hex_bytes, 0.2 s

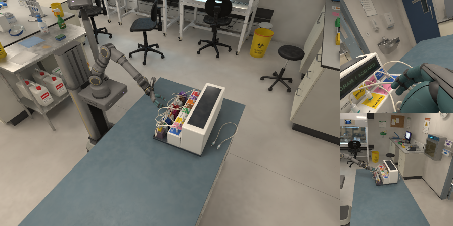R -43 924 973, 90 38 -21, -23 0 -97, 41, tips 12 13 104, 19 68 105, 5 66 105. Base. Camera 1977, -1 72 69, 100 1 0

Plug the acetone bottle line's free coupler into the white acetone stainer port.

7D57AE65A7FA74F7F77ED8008008008077F0800800800800800800800
